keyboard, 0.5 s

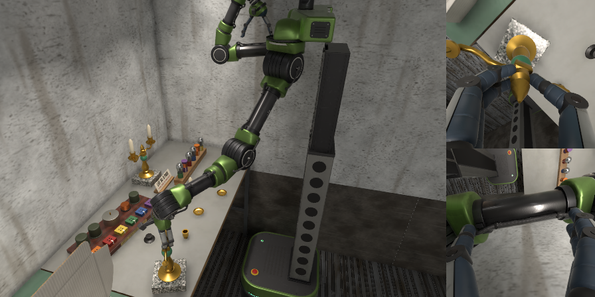R 171 239 1607, 0 100 0, -96 0 28, 126, tips 0 -75 146, 12 74 147, -12 74 147. L -222 842 793, 0 100 -1, -48 1 88, 17, tips 0 19 144, 12 -15 145, -12 -15 146. Base. Camera 1854, 0 49 87, 100 1 0

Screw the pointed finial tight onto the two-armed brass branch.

L> a1 f1 q3 z5 thumb 0 18 6 index 0 -14 5 middle 0 -15 5
